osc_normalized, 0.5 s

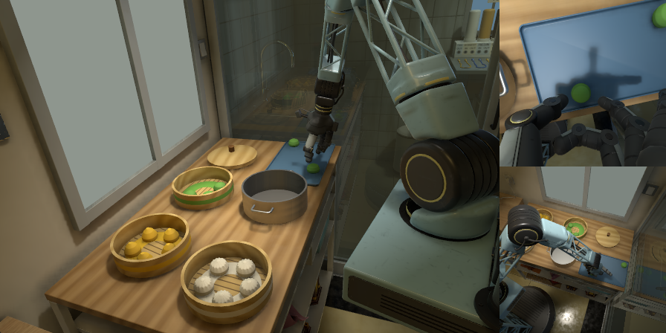R 552 -426 84, 21 -3 -98, -1 -100 3, 53, tips 0 -38 176, 30 126 156, 0 38 178, -30 -25 119. Camera 11 672 654, 55 -70 -45, -81 -58 -8

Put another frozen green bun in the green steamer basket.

[0.004, 0.003, -0.137, 0.000, 0.000, 0.000, 0.29, 0.000, 0.000, 0.000, 0.000, 0.000, 0.000, 0.000, 0.000, 0.000, 0.000, 0.000, 0.000]
